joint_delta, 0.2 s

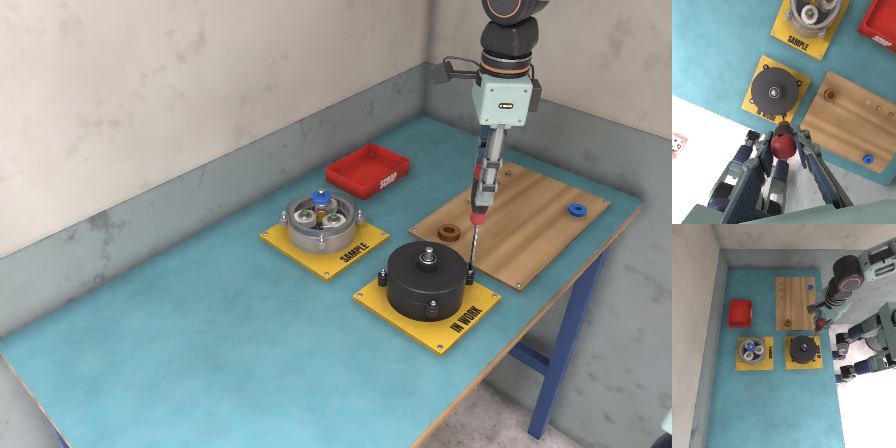R joints -16 12 -12 112 3 56 -38, 446 35 1094, 1 0 -100, 65 -76 0, 31. Torso joints 417. Base. Camera 83 720 1583, 56 -57 -60, -72 -70 -1

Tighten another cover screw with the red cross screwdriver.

R474505467501511497776469
